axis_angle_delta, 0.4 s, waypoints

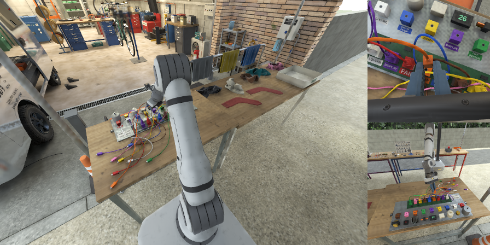R 723 -110 146, 49 15 -86, 41 -91 8, 12. Base. Camera -7 106 708, 60 -39 -70, -54 -84 0

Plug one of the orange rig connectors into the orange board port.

position: 0.3 0.1 -6.1; rotation: 0.67 -0.53 -0.52 9.0; gripper: 0.0
base: 0.0 0.0 0.0
